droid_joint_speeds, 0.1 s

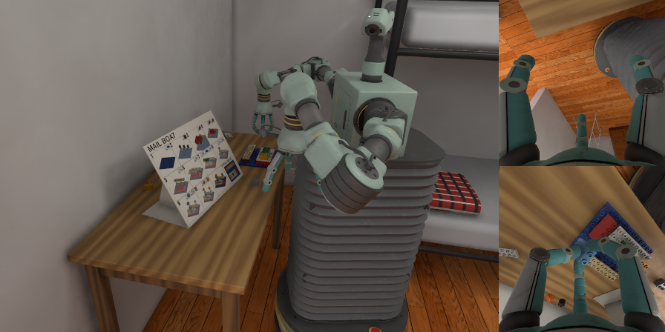R joints 65 91 -72 120 115 -102 -24, 322 -486 105, 0 -5 -100, 8 100 -5, 20, tips 0 -10 141, 21 6 145, -21 6 145. L joints 86 63 -56 140 -124 144 -67, 300 286 258, 0 0 -100, 0 -100 0, 142, tips 0 82 147, 71 -41 147, -71 -41 147. Torso joints 254. Base. Camera 447 1121 714, -4 -89 -44, -100 3 2

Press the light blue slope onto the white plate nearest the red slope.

[-0.08, -0.13, -0.02, 0.41, -0.15, -0.09, 0.94, 0.97, 0.000, 0.000, 0.000, 0.000, 0.000, 0.000, 0.000, 0.000, 0.000, 0.00, 0.00, 0.00, 0.00, 0.00, 0.00, 0.00, 0.00, 0.000, 0.000, 0.000, 0.000, 0.000, 0.000, 0.000, 0.000, 0.000, 0.000, 0.000, 0.000, 0.00]
